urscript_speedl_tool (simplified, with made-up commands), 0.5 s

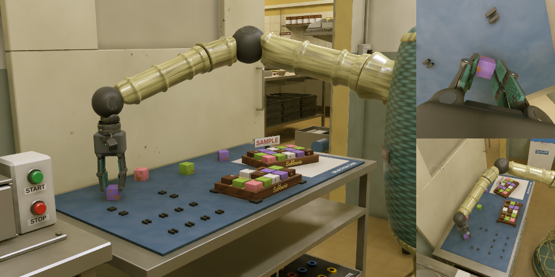R -279 370 1247, 0 100 0, -100 0 2, 36. Camera 427, 0 19 98, 100 2 0

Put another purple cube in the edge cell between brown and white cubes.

speedl(in_tool([-0.009, -0.024, -0.063, 0.00, 0.00, -0.10]), a=5)
rq_move(175)
